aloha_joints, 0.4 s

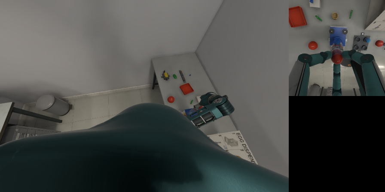R joints 56 18 108 29 -92 142, 367 -333 309, 5 -5 -100, -99 16 -5, 26, tips 0 -22 151, 19 11 151, -17 10 150. Torso joints 840. Base. Camera 90 9 962, 42 6 -91, 15 -99 0
[0.983, 0.320, 1.877, 0.501, -1.607, 2.477, 0.18, 0.000, -0.022, 0.151, 0.019, 0.011, 0.151, -0.017, 0.010, 0.150, 0.840, 0.000, 0.000, 0.000]

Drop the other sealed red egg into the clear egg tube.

[0.984, 0.314, 1.871, 0.502, -1.594, 2.470, 0.19, 0.000, -0.023, 0.151, 0.020, 0.011, 0.151, -0.018, 0.011, 0.150, 0.840, 0.000, 0.000, 0.000]
